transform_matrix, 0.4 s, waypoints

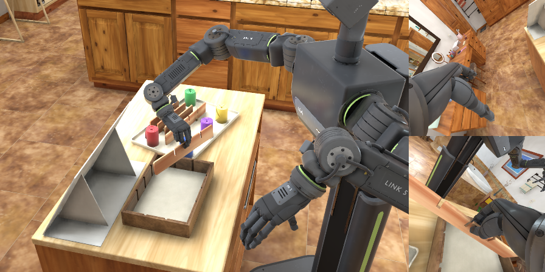R 418 -292 908, -12 21 -97, -50 83 24, 2, tips 12 32 104, 17 46 105, 4 47 106, -8 34 55, -18 33 50. L 422 400 1192, 0 1 -100, -100 0 0, 81, tips 13 10 103, 18 -89 104, 3 -90 105, -11 -90 102, -24 -88 86. Base. Camera 704 919 1809, -23 -79 -57, -96 27 1
right matrix: -0.856 -0.502 -0.119 0.418 -0.516 0.830 0.210 -0.292 -0.007 0.241 -0.970 0.908; gripper: 0.002; thumb: 0.012 0.032 0.104; index: 0.017 0.046 0.105; middle: 0.004 0.047 0.106; ring: -0.008 0.034 0.055; little: -0.018 0.033 0.050
left matrix: 0.000 -1.000 -0.002 0.422 -1.000 0.000 0.007 0.400 -0.007 0.002 -1.000 1.192; gripper: 0.081; thumb: 0.013 0.010 0.103; index: 0.018 -0.089 0.104; middle: 0.003 -0.090 0.105; ring: -0.011 -0.090 0.102; little: -0.024 -0.088 0.086
base: 0.000 0.000 0.000

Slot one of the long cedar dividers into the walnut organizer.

right matrix: -0.498 -0.867 0.004 0.459 -0.867 0.498 -0.004 -0.185 0.001 -0.006 -1.000 0.897; gripper: 0.000; thumb: 0.012 0.042 0.101; index: 0.017 0.039 0.102; middle: 0.004 0.044 0.104; little: -0.018 0.033 0.049
left matrix: -0.001 -1.000 -0.002 0.422 -1.000 0.001 0.005 0.401 -0.005 0.002 -1.000 1.192
